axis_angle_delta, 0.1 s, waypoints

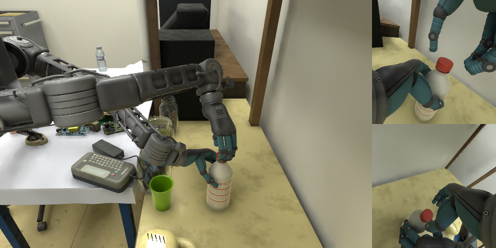R 711 -172 234, -1 -1 -100, 22 -98 0, 56, tips 15 12 124, 21 82 126, 4 82 125, -12 83 122. L 712 -170 126, 60 -48 -64, -63 -78 0, 66, tips 16 -9 124, 21 -89 125, 4 -90 125, -13 -87 122. Camera 532 -710 670, 11 84 -53, 99 -13 0

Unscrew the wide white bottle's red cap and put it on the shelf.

right position: 0.0 0.0 0.1; rotation: 0.04 0.02 1.00 0.8; gripper: 5.6; thumb: 0.0 0.0 0.0; index: 0.0 0.1 0.0; middle: 0.0 0.0 0.0; ring: 0.0 0.0 0.0
left position: 0.1 -0.1 0.1; gripper: 5.1; thumb: 0.3 -4.4 -1.1; index: -0.1 2.8 -0.3; middle: 0.0 1.6 -0.2; ring: 0.0 0.8 0.0
